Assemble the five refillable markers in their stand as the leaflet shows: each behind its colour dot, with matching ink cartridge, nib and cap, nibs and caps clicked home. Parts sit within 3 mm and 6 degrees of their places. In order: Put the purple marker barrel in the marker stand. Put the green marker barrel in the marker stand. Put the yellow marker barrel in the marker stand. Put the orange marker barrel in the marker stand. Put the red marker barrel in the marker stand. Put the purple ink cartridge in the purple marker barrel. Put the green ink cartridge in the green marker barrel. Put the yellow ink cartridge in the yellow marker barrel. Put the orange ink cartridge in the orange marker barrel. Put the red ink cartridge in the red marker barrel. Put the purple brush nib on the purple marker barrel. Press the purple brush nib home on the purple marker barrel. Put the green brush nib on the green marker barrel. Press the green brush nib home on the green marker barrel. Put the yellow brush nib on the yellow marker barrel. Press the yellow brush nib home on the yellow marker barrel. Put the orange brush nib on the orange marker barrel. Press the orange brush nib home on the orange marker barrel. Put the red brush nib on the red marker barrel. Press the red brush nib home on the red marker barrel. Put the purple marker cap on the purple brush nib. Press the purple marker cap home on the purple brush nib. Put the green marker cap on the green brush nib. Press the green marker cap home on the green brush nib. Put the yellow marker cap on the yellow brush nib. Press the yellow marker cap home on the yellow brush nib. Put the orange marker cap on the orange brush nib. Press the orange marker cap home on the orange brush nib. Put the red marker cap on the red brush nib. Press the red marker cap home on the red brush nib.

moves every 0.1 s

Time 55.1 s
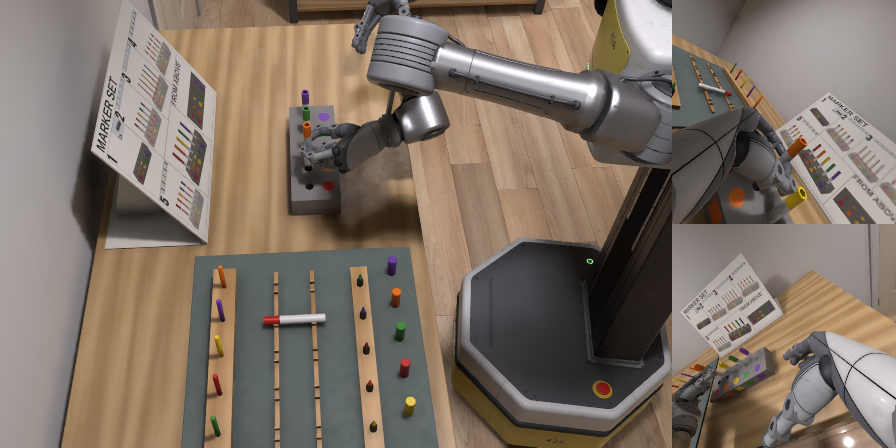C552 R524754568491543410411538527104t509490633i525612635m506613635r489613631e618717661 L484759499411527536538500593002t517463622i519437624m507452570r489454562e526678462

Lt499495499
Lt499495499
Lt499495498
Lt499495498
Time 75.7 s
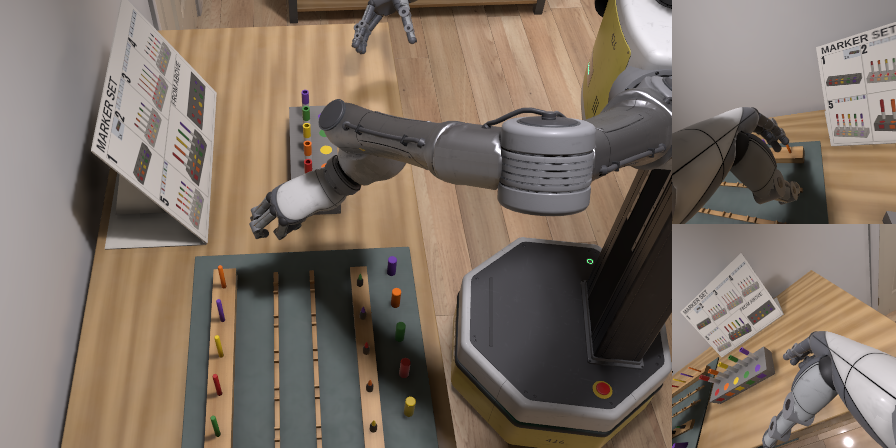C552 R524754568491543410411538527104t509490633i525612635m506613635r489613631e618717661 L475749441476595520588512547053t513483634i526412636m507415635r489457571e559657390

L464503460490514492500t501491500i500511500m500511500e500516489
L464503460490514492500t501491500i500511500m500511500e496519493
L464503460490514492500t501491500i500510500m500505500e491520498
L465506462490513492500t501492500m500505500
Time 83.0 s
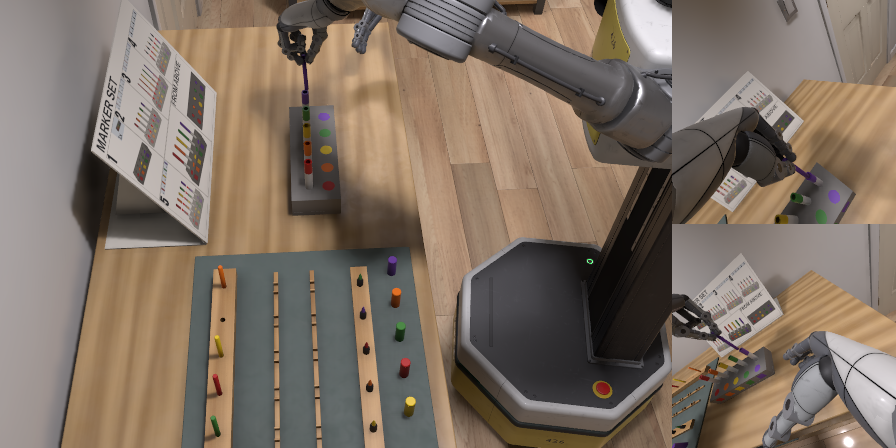C552 R524754568491542410411538527104t509490633i525612635m506613635r489613631e618717661 L483737534500600500595500469000t517458634i526444636m507443636r489456565e536652450

L501499497
L501500497
hold
hold
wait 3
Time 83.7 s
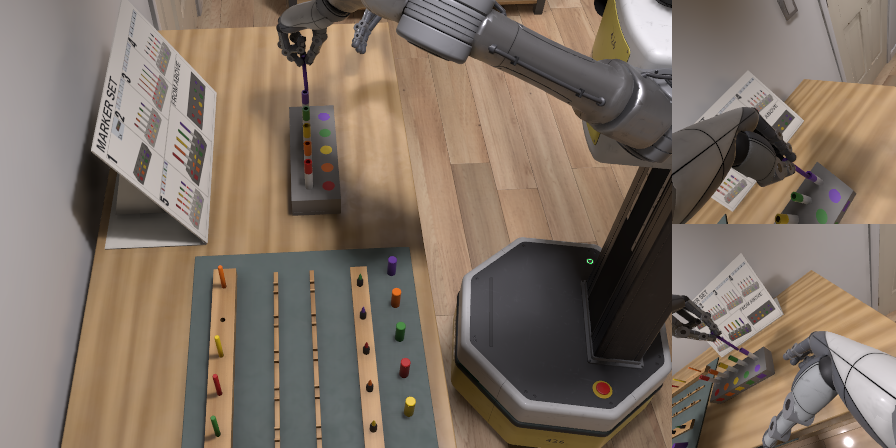C552 R524754568491542410411538527104t509490633i525612635m506613635r489613631e618717661 L483737534500600500595500469000t517458634i526444636m507443636r489456565e536652450

hold
L499499500
L498500501
L499503501
L500505500
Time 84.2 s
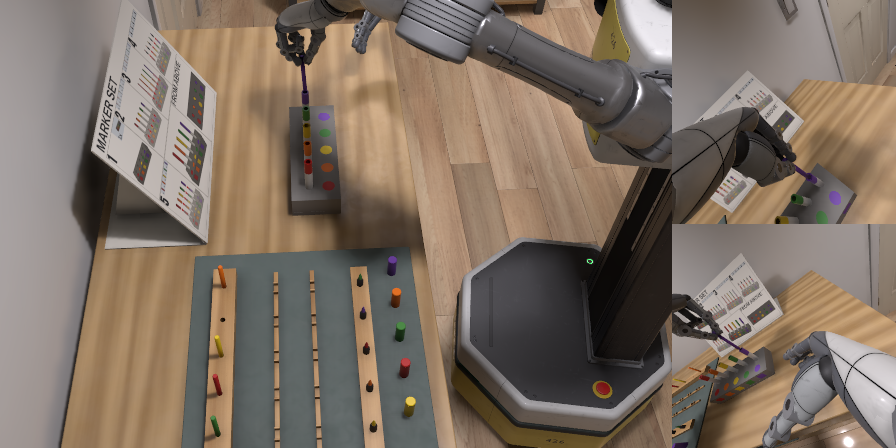C552 R524754568491543410411538527104t509490633i525612635m506613635r489613631e618717661 L483738534500600500595500469000t517458634i526444636m507443636r489456565e535652450

L501506499
L501505498
L501503498
hold
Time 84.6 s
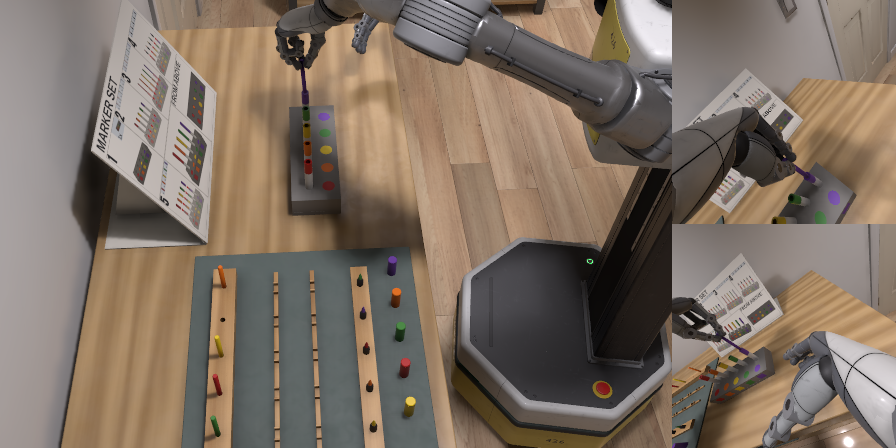C552 R524754568491542410411538527104t509490633i525612635m506613635r489613631e618717661 L482740534500600500595500469000t517458634i526444636m507443636r489456565e535653451

hold
hold
L503504498501500502500
L504511497502500504500
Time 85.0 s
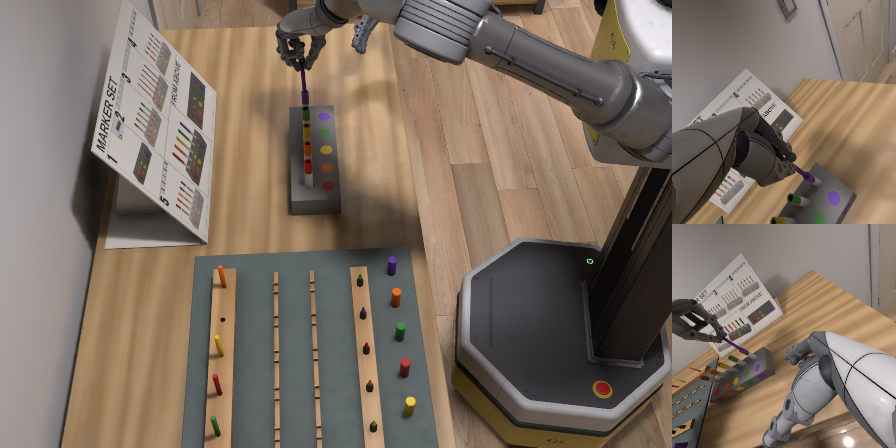C552 R524754568491543410411538527104t509490633i525612635m506613635r489613631e618717661 L483741534498600501595502469000t517458634i526444636m507443636r489456565e535653451

L504520497502500504500
L503526498e495510509
L502528498e494512510
L501524499t500497499e494512508
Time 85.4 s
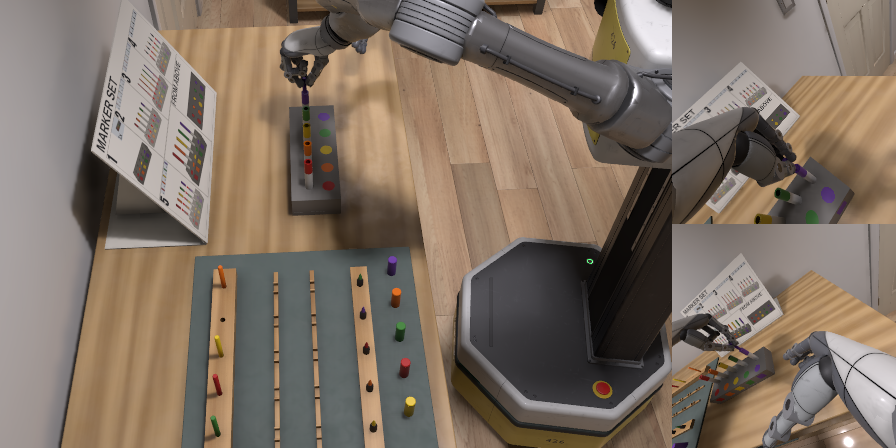C552 R523754568491543410411538527104t509490633i525612635m506613635r489613631e618717661 L483752534496600502595505469000t517458634i526444636m507443636r489456565e533656453

L501514499t500499500i500501500m500501500e496509505
L501506498t500501500i500499500m500499500e498506503
hold
Lt500501500i500498500m500499500
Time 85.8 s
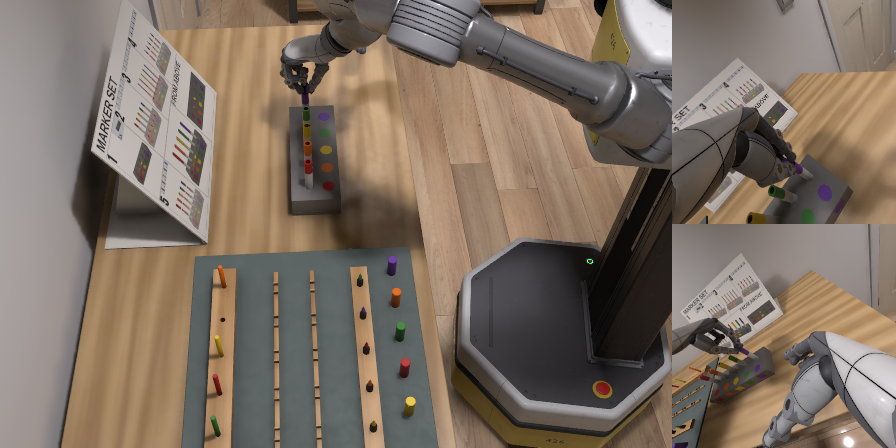C552 R524754568491543410411538527104t509490633i525612635m506613635r489613631e618717661 L483755533495600502595505469001t517459634i526443636m507441636r489456565e533658454

Lt500501500i500498500m500499500
Lt500503500i500496500m500496500
Lt499506500i501491500m500491500r500500502
L501498498t499509500i500488500m500490500r500501504
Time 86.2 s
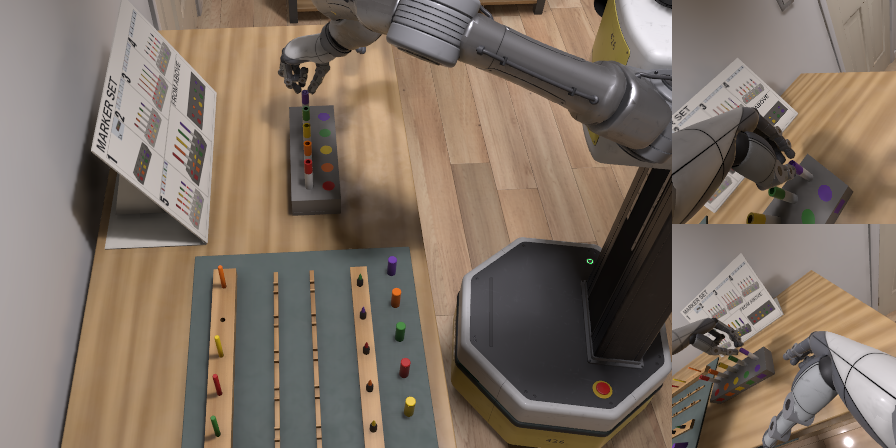C552 R523754568491543410411538527104t509490633i525612635m506613635r489613631e618717661 L483755533495600502595505469012t516464634i527437636m507435636r489456566e533658454

L500493494501499500500i499491500r500501504
L499488488501498500500t499503500i499496500r500501503
L496489472500495500500r500500502
L493494456500493500500
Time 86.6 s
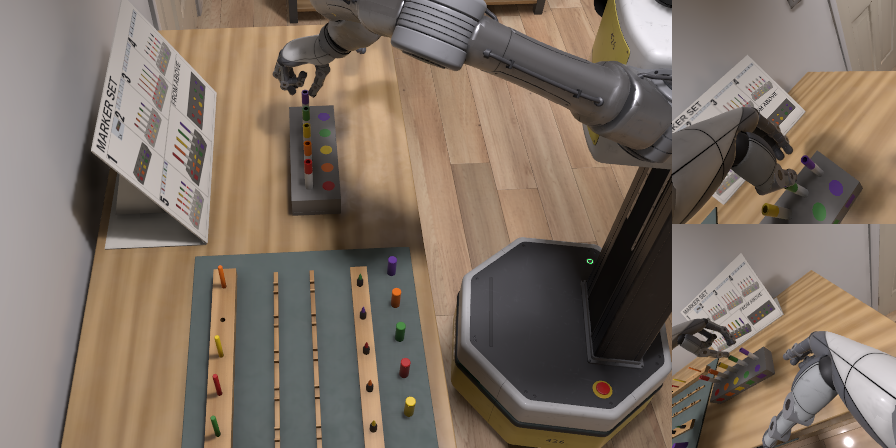C552 R524754568491542410411538527104t509490633i525612635m506613635r489613631e618717661 L482751526495600502596505473022t515469634i526430636m507430636r489457570e534655450

L491497445500491499500r500500501
L490498442500491499500e505496464
L490499441500490499500e507496465
L490499442500490499500
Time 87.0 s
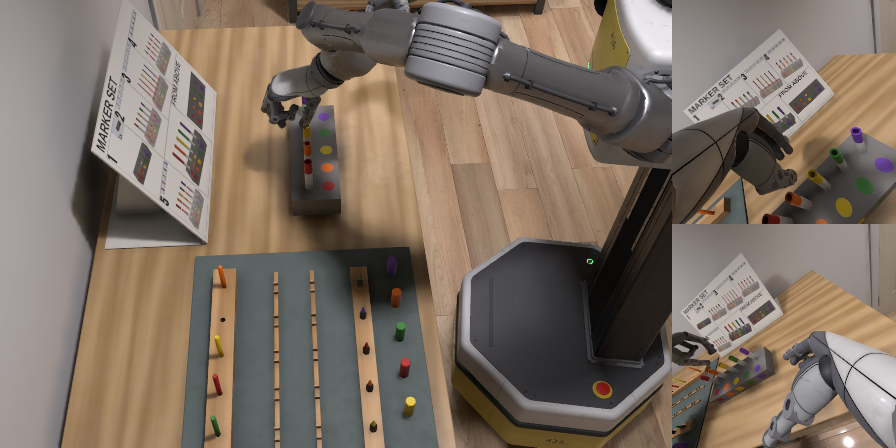C552 R524754568491543410411538527104t509490633i525612635m506613635r489613631e618717661 L478751502496600503599504487022t515469634i526430636m507430636r489457571e537653434

L490499441499490499500
L490499441499490500500
L490500441499490500500
L490500441500490499500e511503468
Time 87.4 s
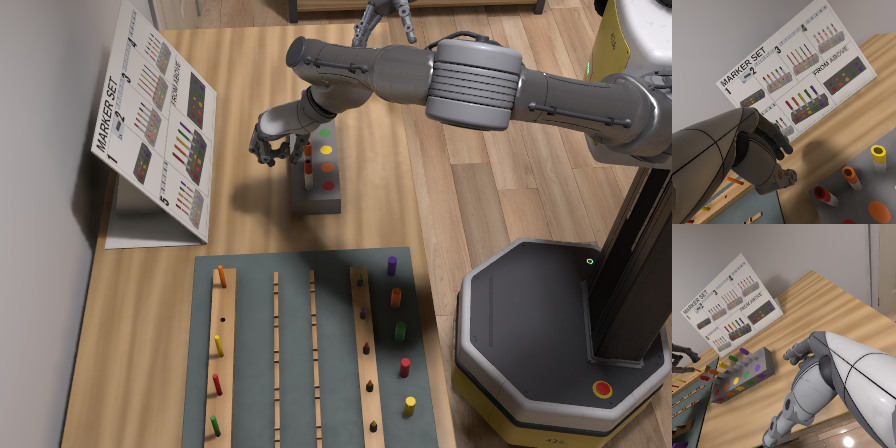C552 R524754568491542410411538527104t509490633i525612635m506613635r489613631e618717661 L474751478496600501600504501022t515469634i526430636m507430636r489457571e542653418

L490500441500490499500e512503470
L490499442500491499500e513506469
L490500442499491500500e512515464
L490500441499490500500e512516466
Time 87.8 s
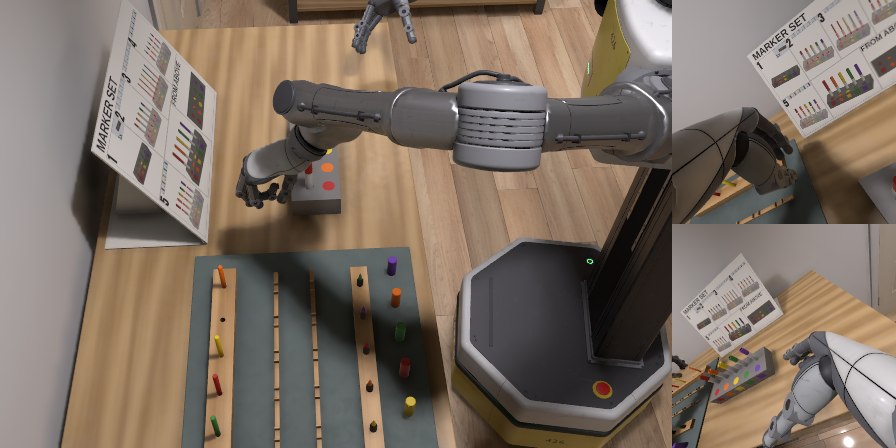C552 R524754568491542410411538527104t509490633i525612635m506613635r489613631e618717661 L470751454497600501599503514022t515469634i526430636m507430636r489457571e548656404

L490500440500490500500
L490500441500490499500
L490500442499490499500
L490500442499490500500
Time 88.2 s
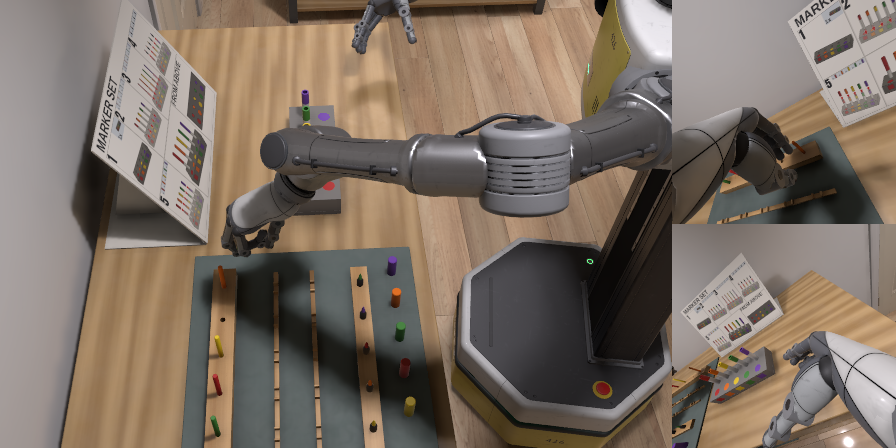C552 R524754568491543410411538527104t509490633i525612635m506613635r489613631e618717661 L466752430498600500596501528022t515469634i526430636m507430636r489457571e554661392

L490500443500490500500e511515479
L490500442500490500500
L490500441500490500500
L490499442500490500500
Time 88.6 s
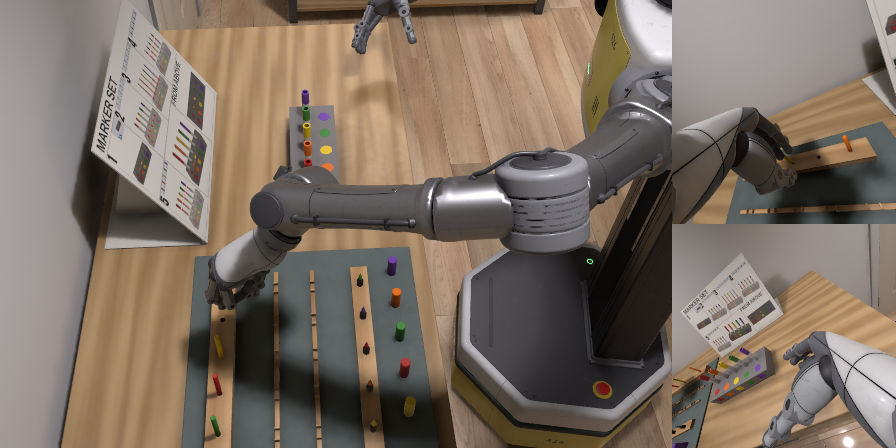C552 R524754568491543410411538527104t509490633i525612635m506613635r489613631e618717661 L462752406499600501591501541022t515469634i526430636m507430636r489457571e559666384

L491500443499490500500
L490500443499491500500
L490500442500491500500
L490500442500490500500
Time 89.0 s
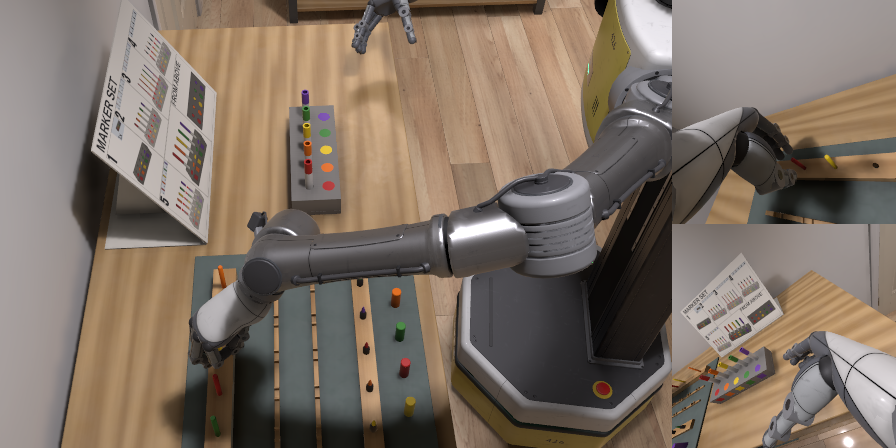C552 R523754568491543410411538527104t509490633i525612635m506613635r489613631e618717661 L458752382500600501585499553022t515469634i526430636m507430636r489457571e561671380

L491504444499490500500e493514501
L492508450499491501500e490515503
L494513465499494501500
L497516481499497501500
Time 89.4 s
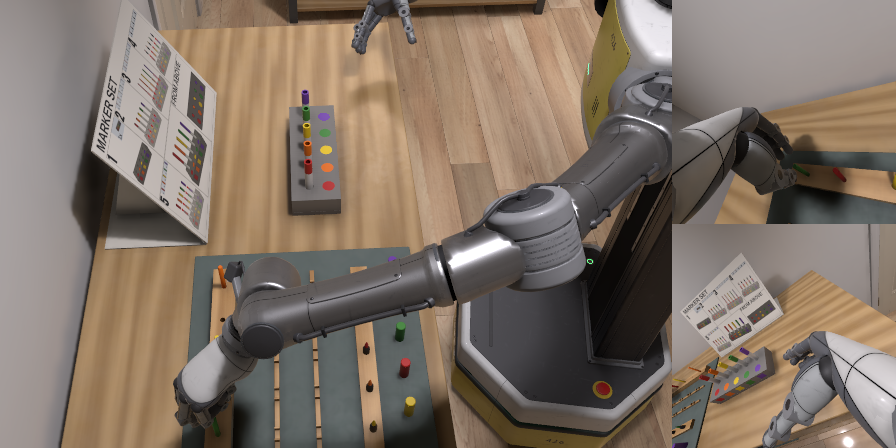C552 R523754568491543410411538527104t509490633i525612635m506613635r489613631e618717661 L455756364500600501579499562022t515469634i526430636m507430636r489457571e558677380

L499511494
hold
hold
hold
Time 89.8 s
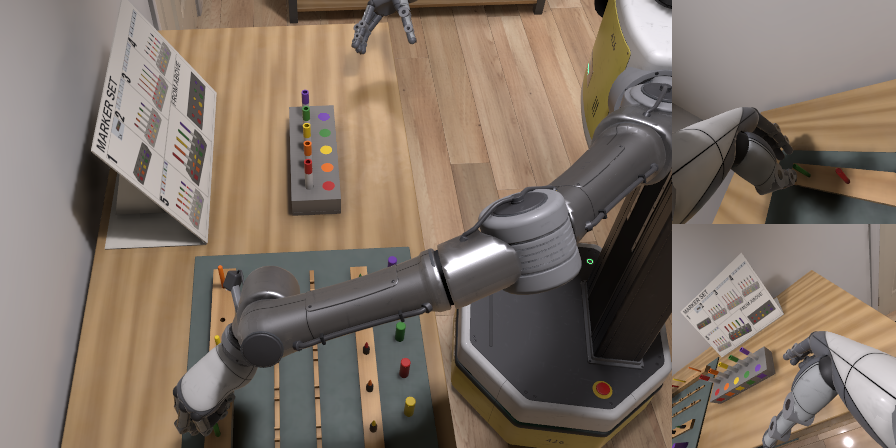C552 R524754568491543410411538527104t509490633i525612635m506613635r489613631e618717661 L455759362500600500578500562022t515469634i526430636m507430636r489457571e558679380

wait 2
L501499502
hold
L502498502
hold
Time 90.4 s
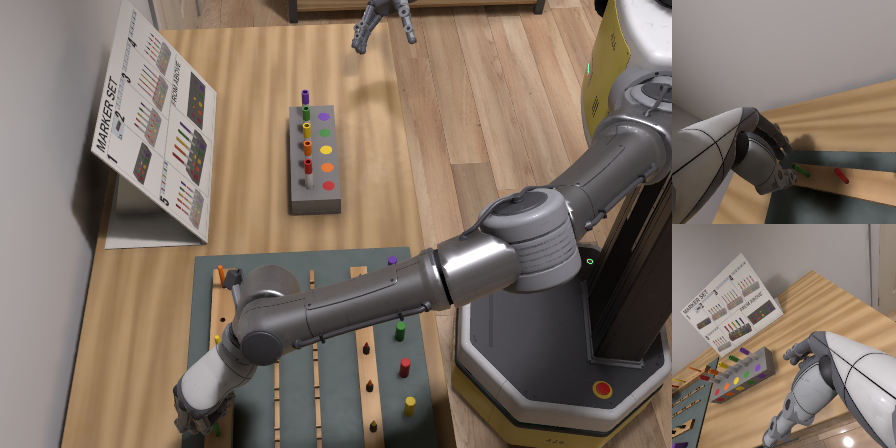C552 R523754568491543410411538527104t509490633i525612635m506613635r489613631e618717661 L455759363500600500578500562022t515469634i526430636m507430636r489457571e557679380

hold
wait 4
L501505501
L502511501500499500500
L502515501
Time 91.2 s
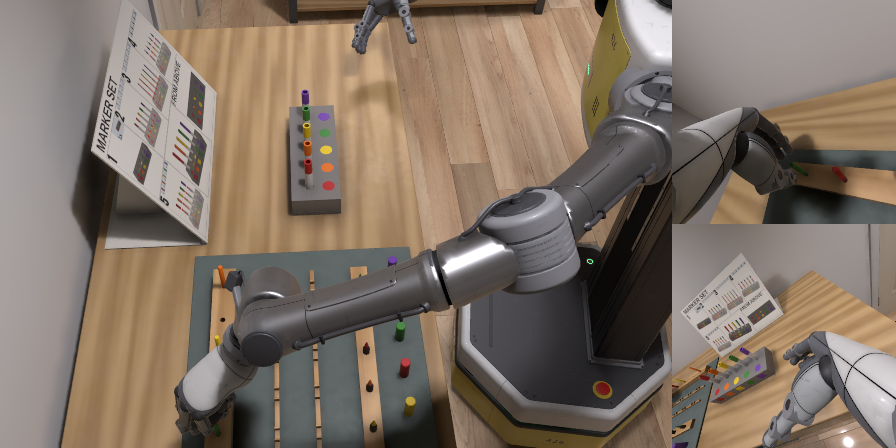C552 R524754568491543410411538527104t509490633i525612635m506613635r489613631e618717661 L455761363500600500578500563022t515469634i526430636m507430636r489457571e557680380

L502515501t500497500i500503500m500503500
L501510501t501494500i500506500m500506500
L501505500i500506500m500506500
Lt501495500i500507500m500506500
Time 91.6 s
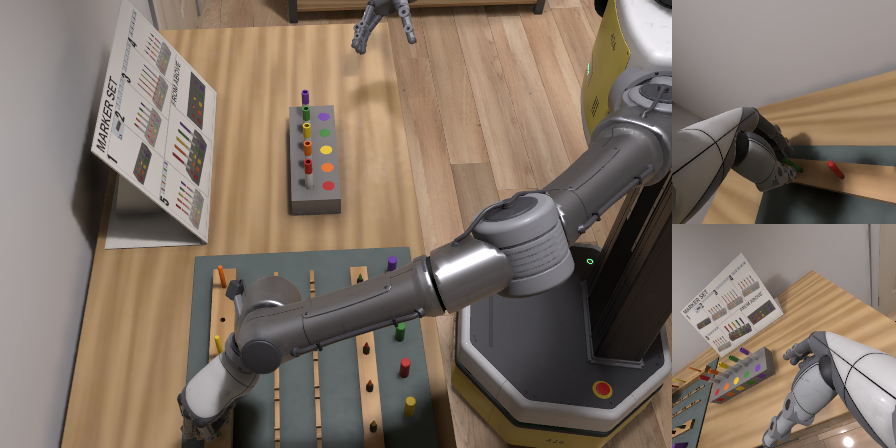C552 R523754568491543410411538527104t509490633i525612635m506613635r489613631e618717661 L455766363500600500578500563012t516464635i526435636m507435636r489457571e556682381

Lt501495500i500506500m500506500
Lt501495500i500507499m500506499
Lt501495500i500506499m500506499
hold
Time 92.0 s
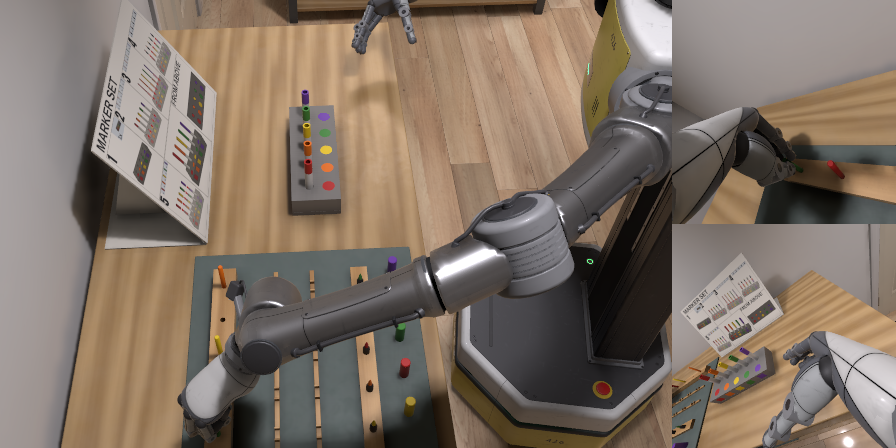C552 R523754568491543410411538527104t509490633i525612635m506613635r489613631e618717661 L455766363500600500578500563001t517459635i526443635m507442636r489457571e556682381

Lt500496498i499501499m499502499r500500499
Li499501499r500500497
Lt501494498i499503499m499503498
L501497501m500503499r500500497
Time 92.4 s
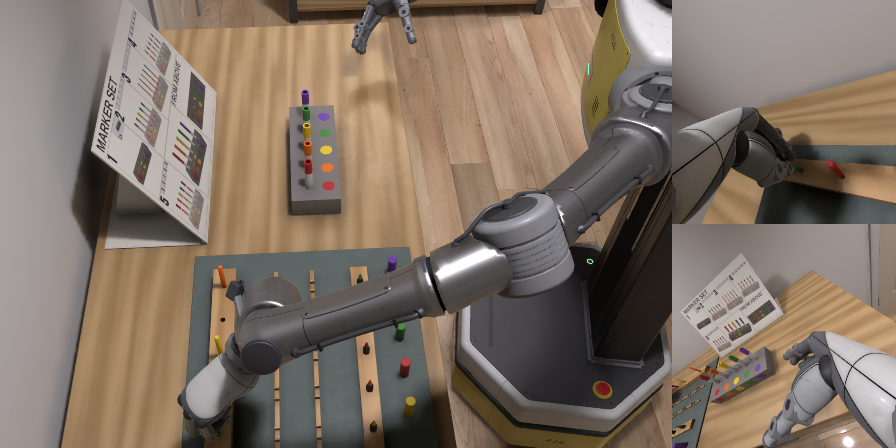C552 R523754568491543410411538527104t509490633i525612635m506613635r489613631e618717661 L455766363500600500578500563000t517458634i526443635m506443635r489457569e556682381

L502490501r500499498
L502481501
L502473500
L502466501
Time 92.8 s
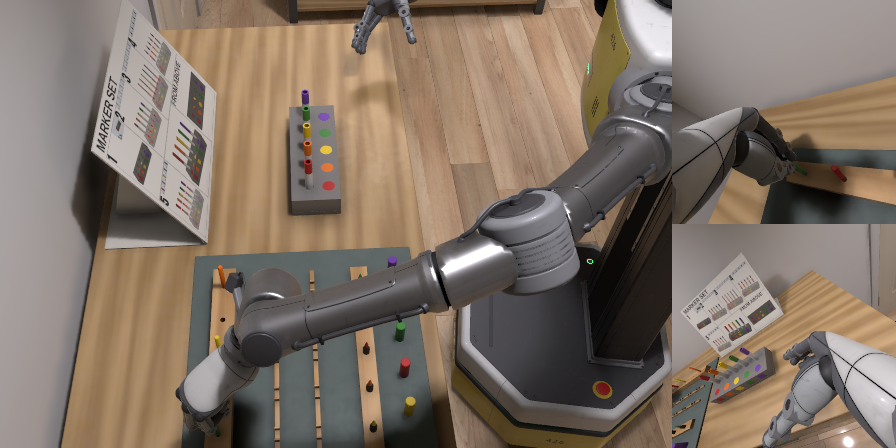C552 R523754568491543410411538527104t509490633i525612635m506613635r489613631e618717661 L455760363500600500578500563000t517458634i526443635m507444635r489456567e558679380

L503458507500502500500
L504453517500503500500
L507459531500505499500e508479502
L510471544500508499500e506479504
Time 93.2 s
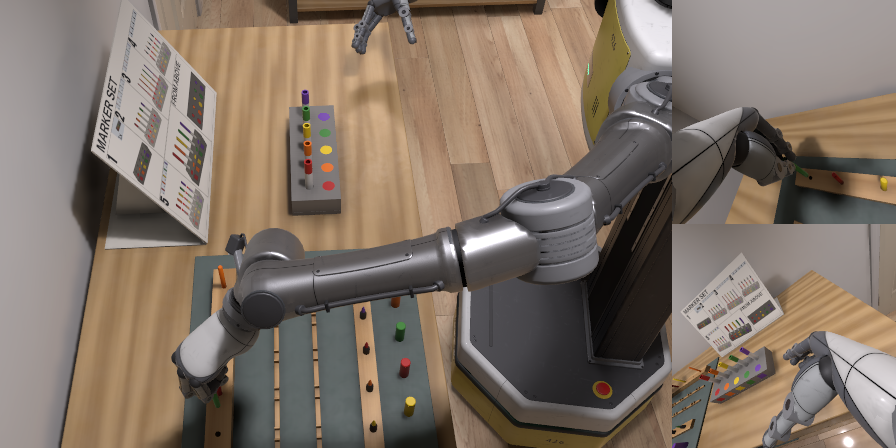C552 R524754568491543410411538527104t509490633i525612635m506613635r489613631e618717661 L456743370499600500580501560000t517457634i526443635m507444635r489456567e562671379

L512483553500510499500
L512491556500510500500
L513494558501510500500
L513495558501511499500
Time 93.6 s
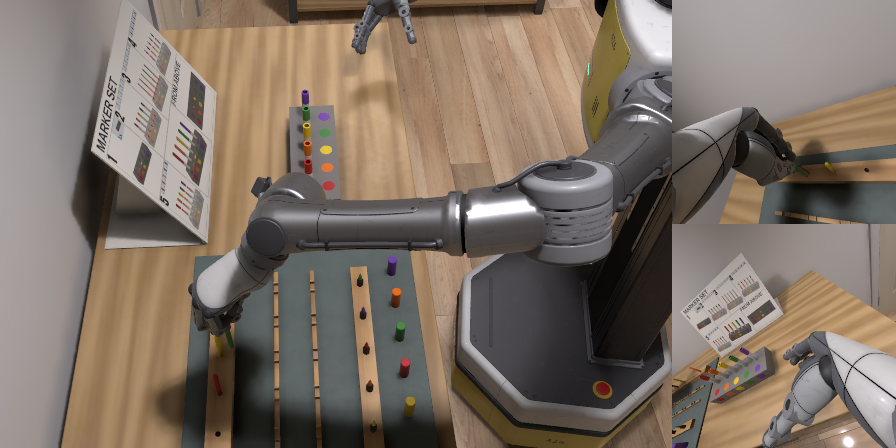C552 R523754568491543410411538527104t509490633i525612635m506613635r489613631e618717661 L460738392499600500588501548000t517457634i526443635m507444635r489456567e565665380

L513495559500511499500e494490510
L513496558500511499500e492489513
L513495558501510499500
L513495558501510500500
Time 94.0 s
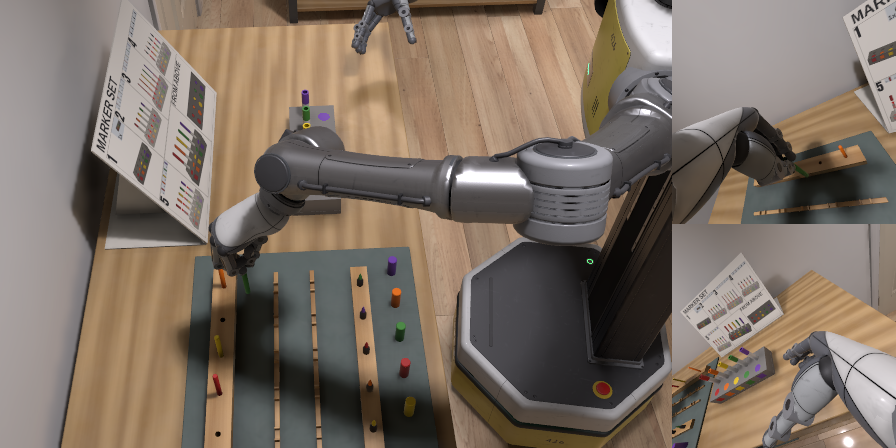C552 R523754568491543410411538527104t509490633i525612635m506613635r489613631e618717661 L465736416500600500594501534000t517457634i526443635m507444635r489456567e563661384

L513494557500511500500
L513495558500511500500
L513495557500511499500e485490521
L513495557501510499500e484490524
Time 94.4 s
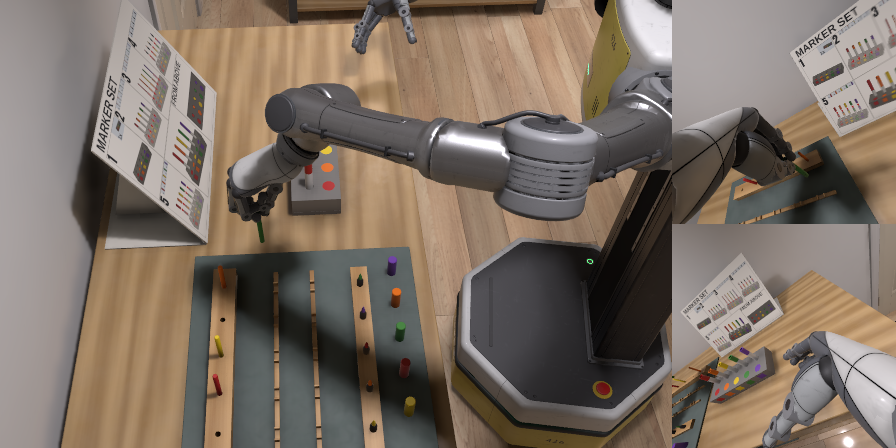C552 R524754568491543410411538527104t509490633i525612635m506613635r489613631e618717661 L469734440499600499598501520000t517457634i526443635m507444635r489456567e558657391

L513494557501510500500e484491525
L513495557501510500500e483493527
L513496557500511500500
L512497557500511500500
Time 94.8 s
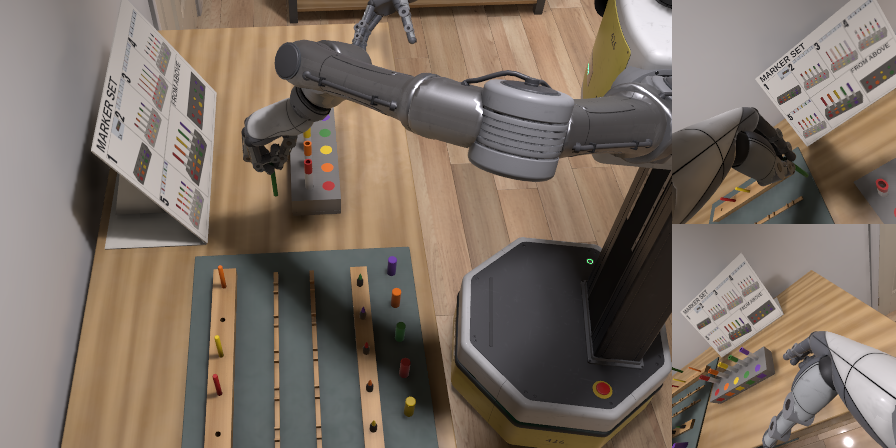C552 R524754568491543410411538527104t509490633i525612635m506613635r489613631e618717661 L473733464500600499600501505000t517457634i526443635m507444635r489456567e552653401

L513498557500511500500
L513498556501510500500
L513498556501510500500e484496535
L513499556501511500500e485497537
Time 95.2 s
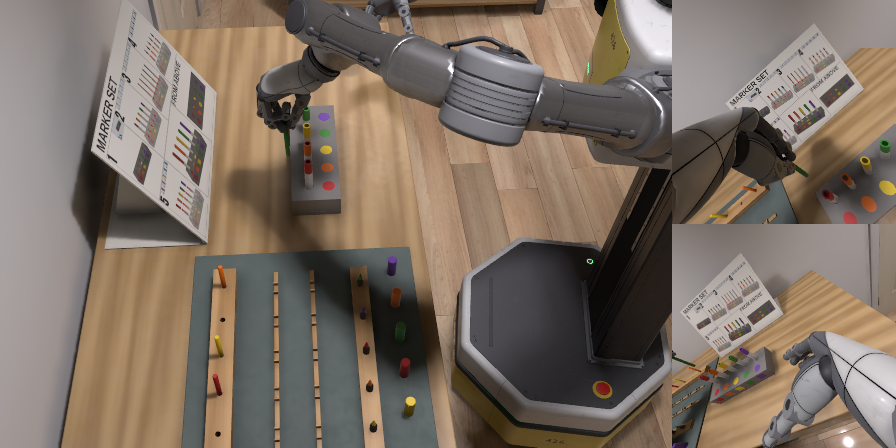C552 R523754568491543410411538527104t509490633i525612635m506613635r489613631e618717661 L478732487500600499600500490000t517457634i526443635m507444635r489456567e545651414

L513499557501511500500e485499538
L513500556501510500500
L512501553500510500500
L511503549500509501500
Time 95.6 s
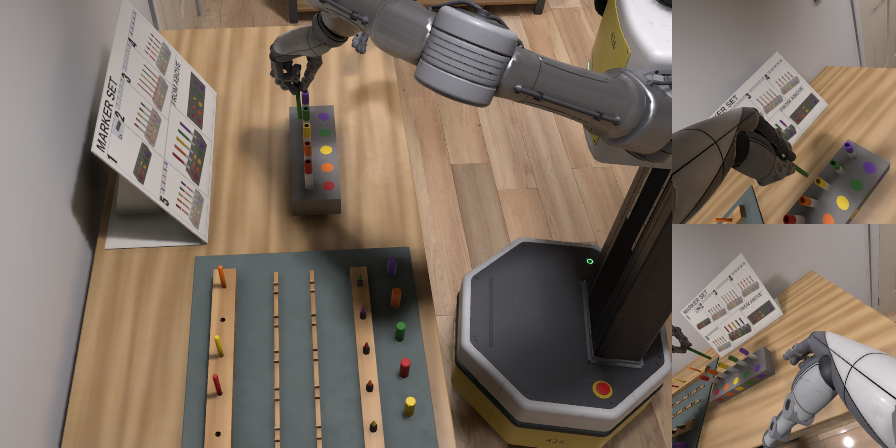C552 R524754568491543410411538527104t509490633i525612635m506613635r489613631e618717661 L482732511500600499597500475000t517457634i526443635m507444635r489456567e539651430

L508508535501507501500
L506511521501504500500
L503508507501502500500
hold
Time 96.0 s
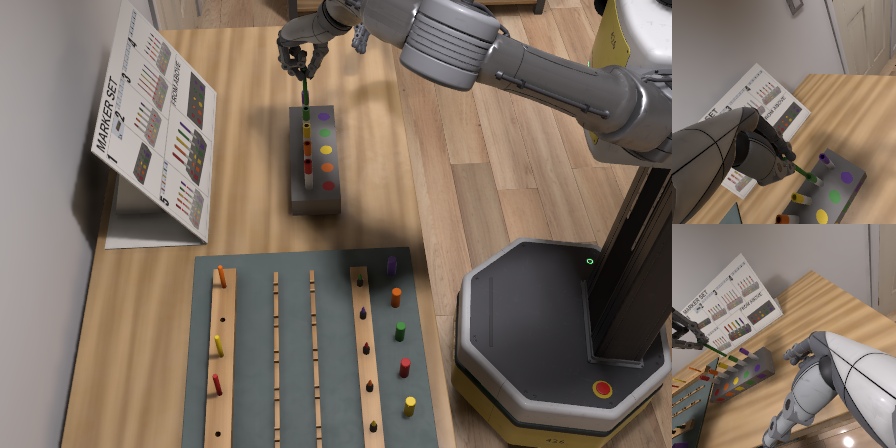C552 R523754568491542410411538527104t509490633i525612635m506613635r489613631e618717661 L484736522500600499595500469000t517457634i526443635m507444635r489456567e536653438

L501500498
hold
hold
hold
L501499497
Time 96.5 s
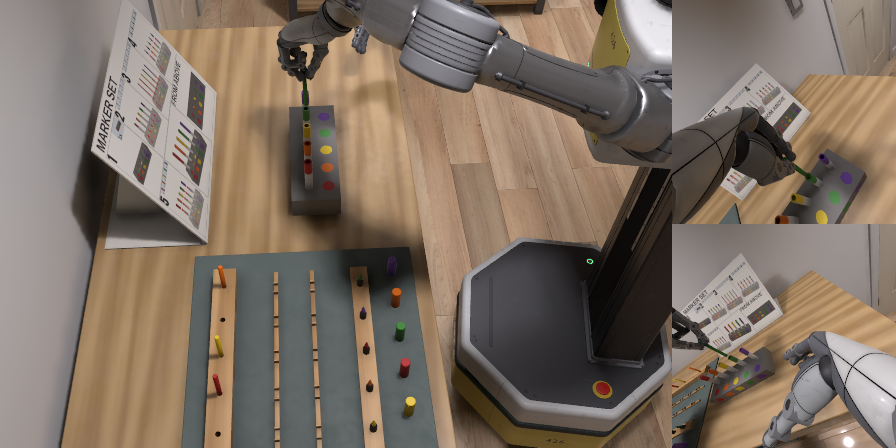C552 R524754568491542410411538527104t509490633i525612635m506613635r489613631e618717661 L484736522499600500595501468000t517457634i526443635m507444635r489456567e536653437

L500499496
hold
hold
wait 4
L502501500
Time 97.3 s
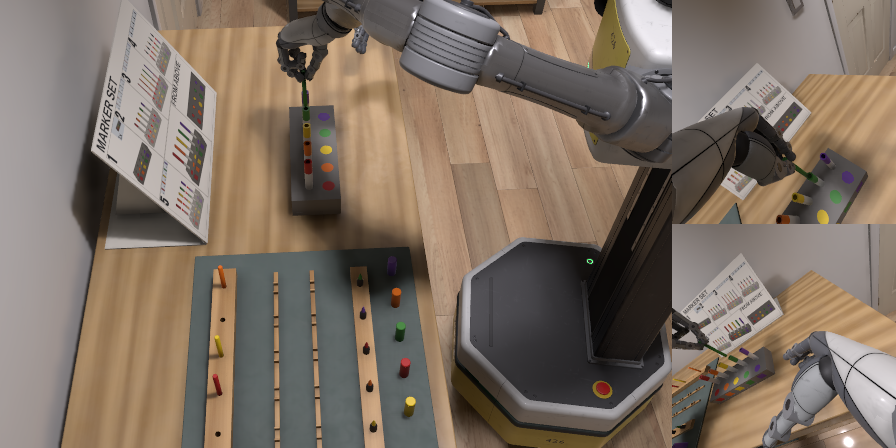C552 R524754568491542410411538527104t509490633i525612635m506613635r489613631e618717661 L484736522499600500595501468000t517457634i526443635m507444635r489456567e536653437

L502504501
L502505500
L501505499
L501505499
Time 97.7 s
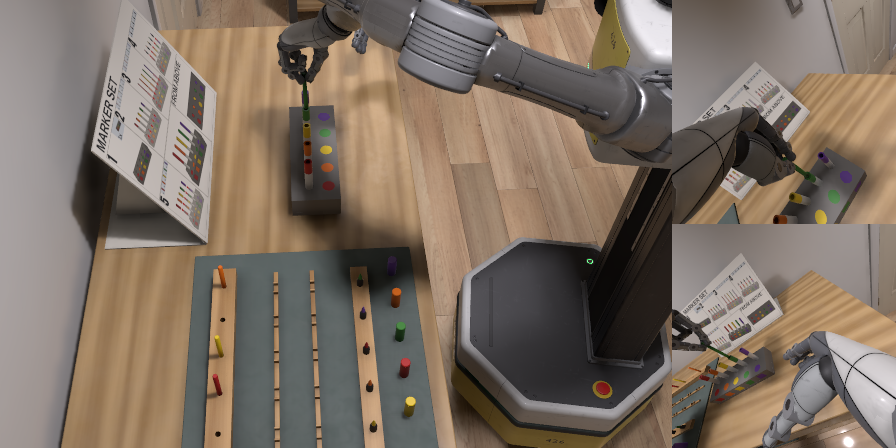C552 R524754568491542410411538527104t509490633i525612635m506613635r489613631e618717661 L484738522499600500595501468000t517457634i526443635m507444635r489456567e535654438

L501505499
L501503499
hold
hold
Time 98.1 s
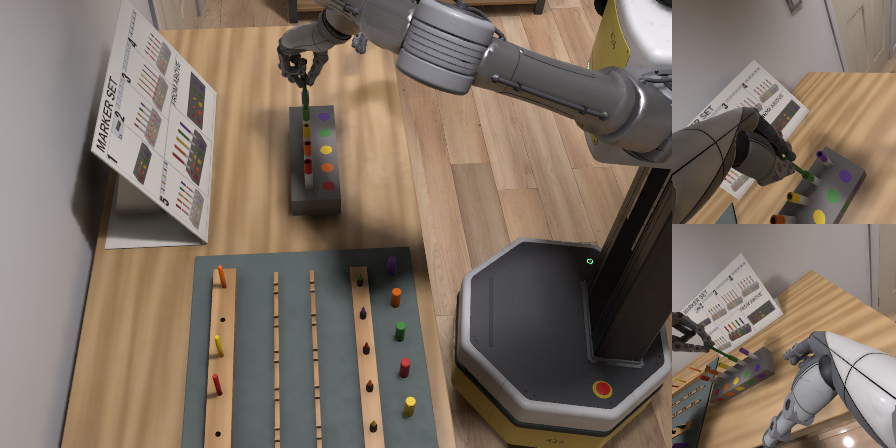C552 R524754568491542410411538527104t509490633i525612635m506613635r489613631e618717661 L484740522499600500595500469000t517457634i526443635m507444635r489456567e535655438

hold
L502505498502500501500e500500502
L503512497503500502500e499503501
L503521497502500502500
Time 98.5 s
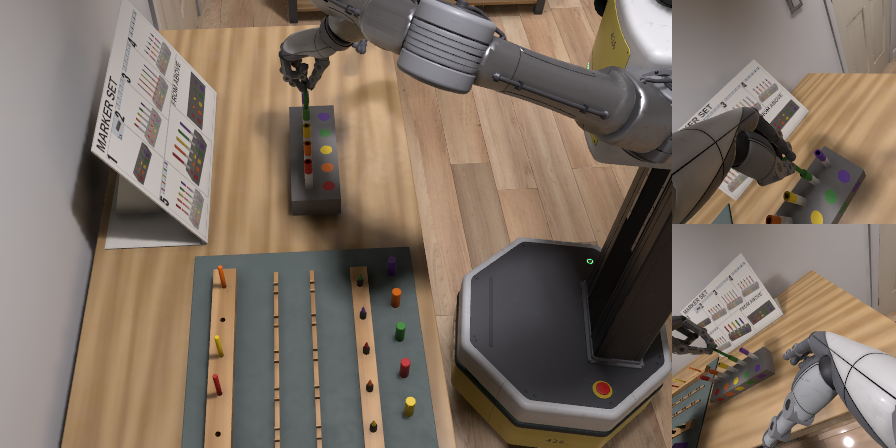C552 R524754568491542410411538527104t509490633i525612635m506613635r489613631e618717661 L485744522498600502595503468000t517457634i526443635m507444635r489456567e535655438

L501526497
L500526498
L501522499r500500499
L501513499t500499500i499499500m500498500r500500501
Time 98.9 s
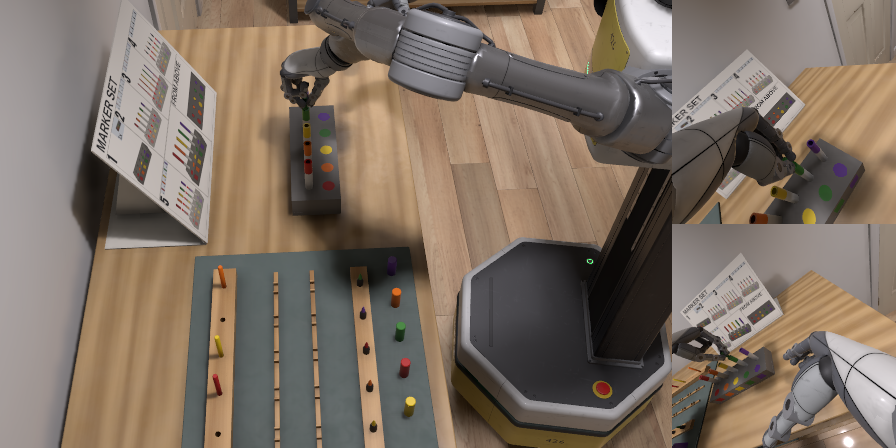C552 R523754568491543410411538527104t509490633i525612635m506613635r489613631e618717661 L484754522497600502595503468000t517458634i526443635m507444635r489456566e532660440

L502506499t499506500i500493500m500491500r500501503
Lt498510500i501487501m500487500r500501505
Lt498510500i501488500m500488500
Li499492499m500492500
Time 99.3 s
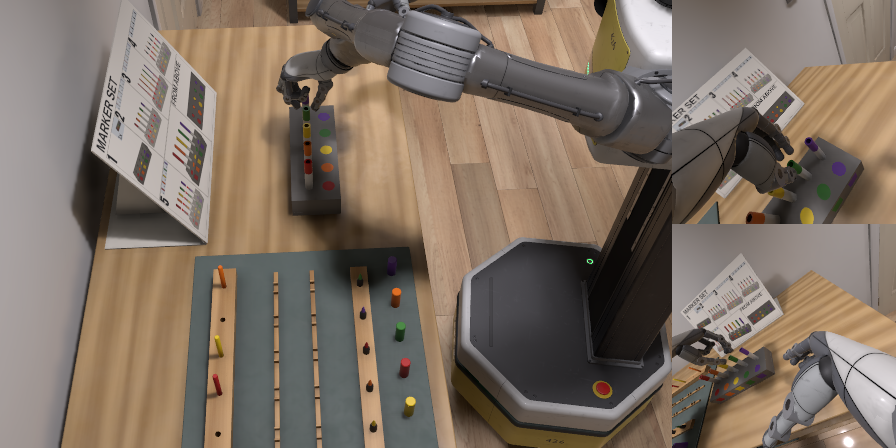C552 R524754568491543410411538527104t509490633i525612635m506613635r489613631e618717661 L484755522497600502595503469021t516467634i527430636m507430635r489457571e532660440

Li499498499m500498500
Li499501500
L501498498
L500493495500499500500i500501500m500501500
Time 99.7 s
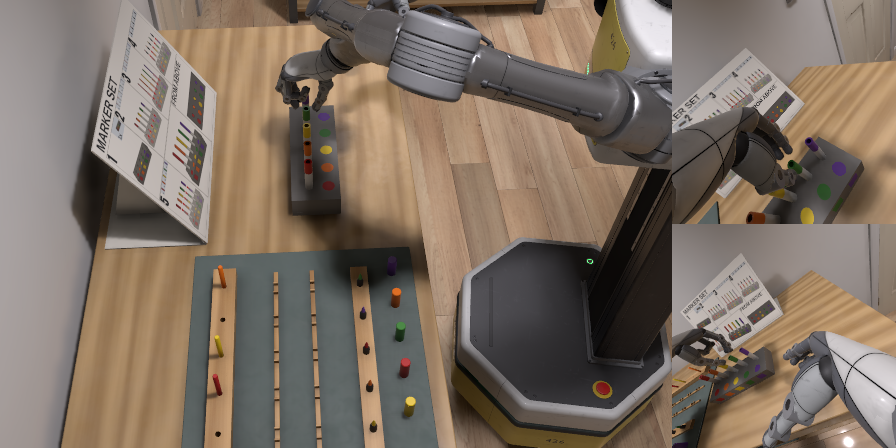C552 R524754568491542410411538527104t509490633i525612635m506613635r489613631e618717661 L484754521497600502595503469022t515469634i525430635m507430635r489457571e532660440

L498488489500498500500
L494489475500496500500
L490493460500494500500
L488497450500492500500e507498468
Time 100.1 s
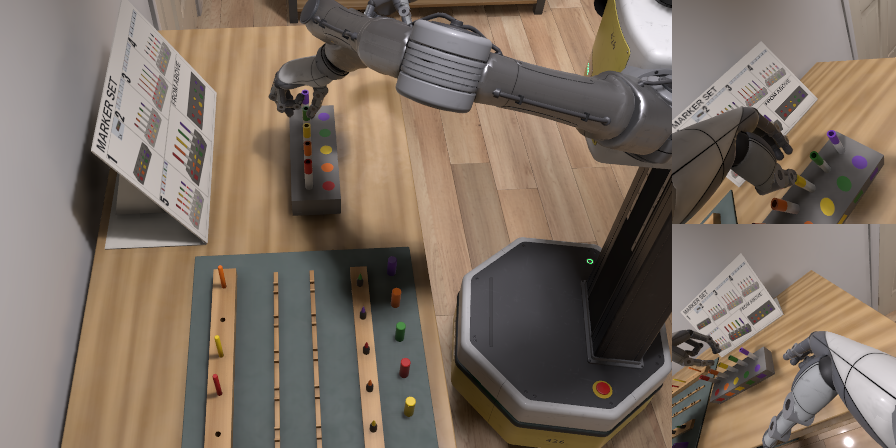C552 R524754568491542410411538527104t509490633i525612635m506613635r489613631e618717661 L481751510497600502597503475022t515469634i525431635m507430635r489457571e534658432

L487499446500491500500e509498467
L486499446500491499500e509501467
L486499445500491499500e510503467
L486499445500491500500
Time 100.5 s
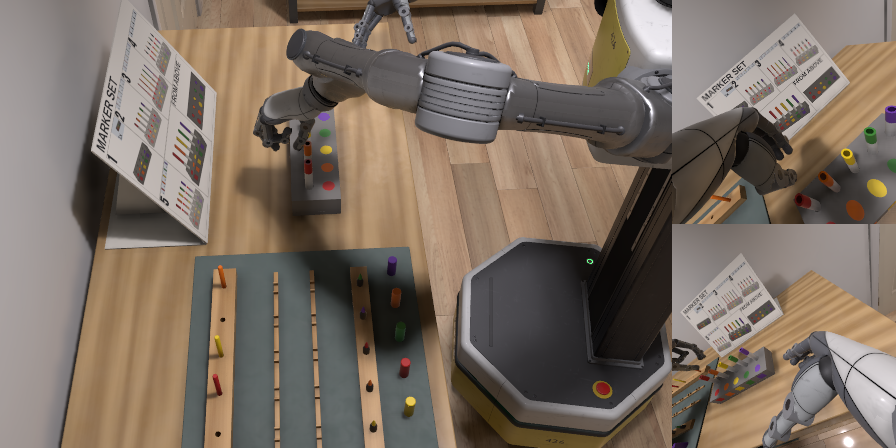C552 R524754568491542410411538527104t509490633i525612635m506613635r489613631e618717661 L476751487498600502599503488022t515469634i525431635m507430635r489457571e539658418

L486500444500490500500
L486500445499490499500
L486500445499491499500
L486500445499491500500e512505476
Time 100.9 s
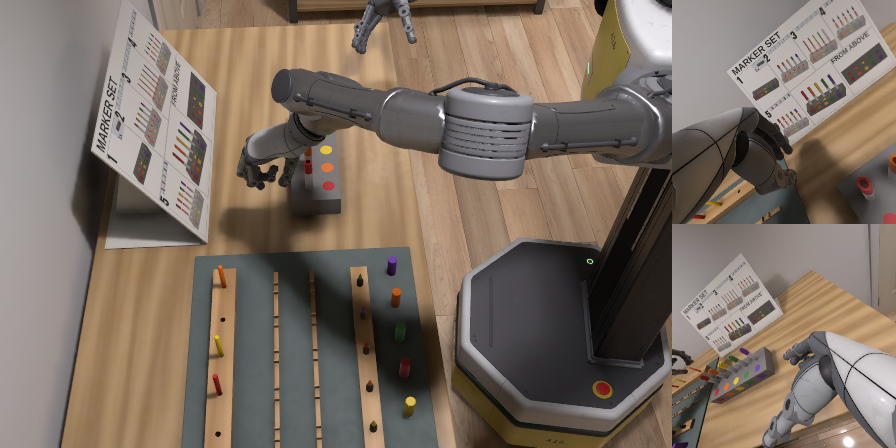C552 R523754568491543410411538527104t509490633i525612635m506613635r489613631e618717661 L470751465498600501600502501022t515469634i525431635m507430635r489457571e544660405

L486500445500491500500e512505478
L486499446500490500500
L486500446500491500500
L486501445499491500500
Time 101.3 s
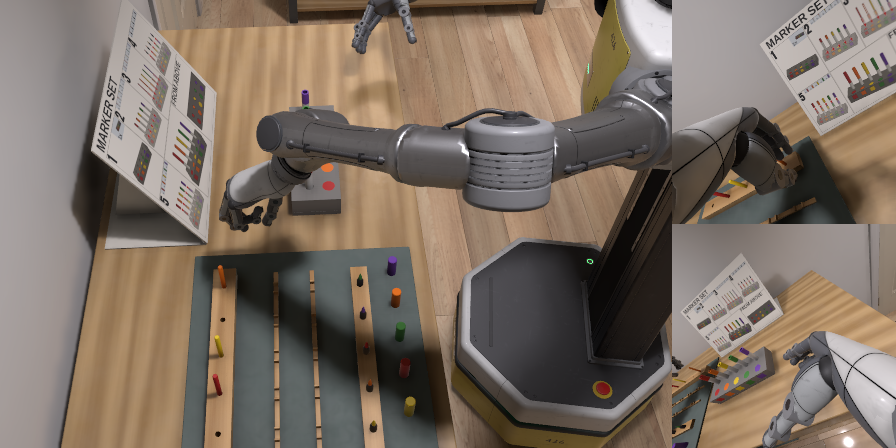C552 R524754568491543410411538527104t509490633i525612635m506613635r489613631e618717661 L465751445498600501599501513022t515469634i525431635m507430635r489457571e550662396

L486500445499491499500
L486500445500490499500
L486500446500490500500e505508489
L486501445499491500500e503508492
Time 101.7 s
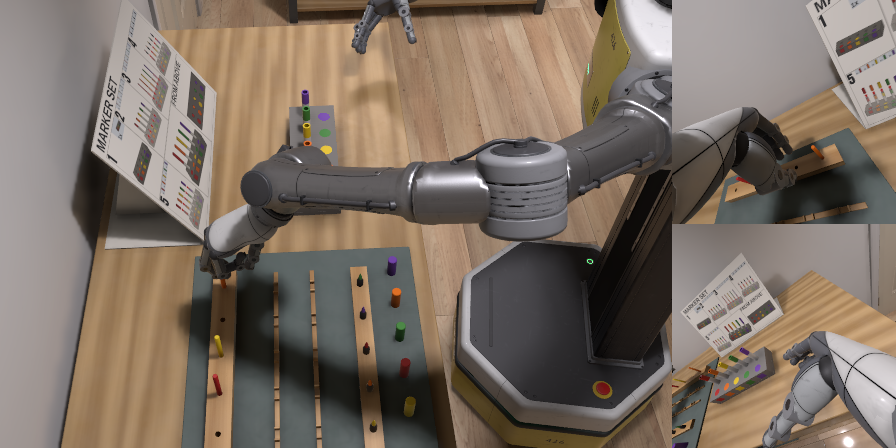C552 R523754568491543410411538527104t509490633i525612635m506613635r489613631e618717661 L458752420500600501596500528022t515469634i525431635m507430635r489457571e554666389

L486501447499491500500e502510493
L487504449500491500500e500513494
L489508454500492501500
L493514468499495501500
